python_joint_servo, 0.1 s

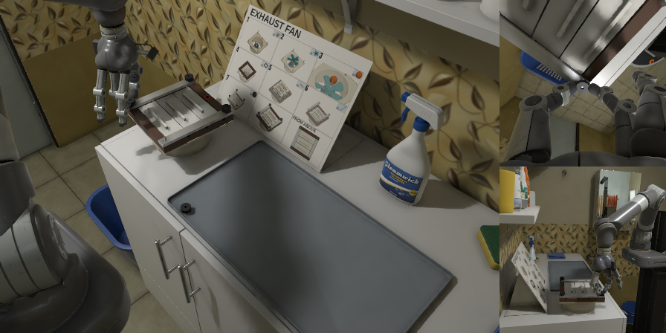R joints -66 45 -40 85 11 74 154, 526 398 130, -3 -1 -100, -91 -42 3, 21, tips 0 -24 175, 30 95 176, 0 20 178, -30 94 176. Torso joints 781. Camera 26 -463 809, 53 47 -71, 65 -76 -2
arm.servo_j([-1.159, 0.791, -0.697, 1.487, 0.189, 1.296, 2.689])
arm.gripper.move(0.021)
arm.move_thumb(0.000, -0.024, 0.175)
arm.move_index(0.030, 0.095, 0.176)
arm.move_middle(0.000, 0.020, 0.178)
arm.move_ring(-0.030, 0.094, 0.176)
torso.move(0.781)

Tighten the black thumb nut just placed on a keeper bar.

arm.servo_j([-1.158, 0.790, -0.696, 1.485, 0.185, 1.298, 2.685])
arm.gripper.move(0.006)
arm.move_thumb(0.000, -0.022, 0.175)
arm.move_middle(0.000, 0.016, 0.177)
